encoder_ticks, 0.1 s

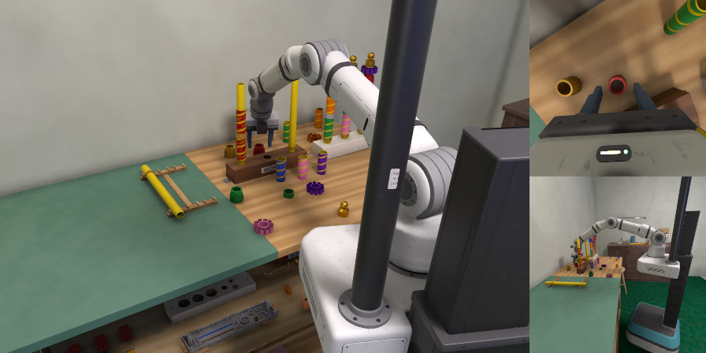R joints -18 68 55 -7 43 -157, 800 214 832, 26 -1 -97, -1 -100 1, 57. Torso joints 531. Base. Camera -639 410 1547, 85 -13 -50, -14 -99 1
1848,2822,2677,1965,2535,257,57,531,0,0,2048

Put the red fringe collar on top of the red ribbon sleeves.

1850,2858,2640,1965,2535,255,57,531,0,0,2048
